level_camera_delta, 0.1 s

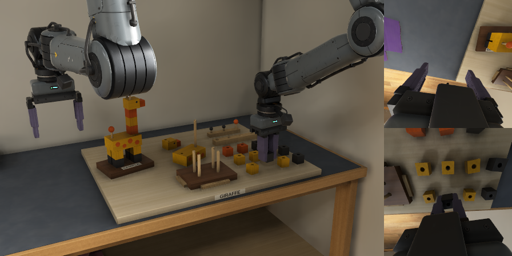R 205 460 1084, 0 100 0, 85 0 53, 24. L -336 322 954, 0 100 0, 90 0 44, 94. Base. Camera 522, -1 33 95, 100 2 0

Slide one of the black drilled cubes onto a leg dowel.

R477475497500502500491 L500500500 B500500500
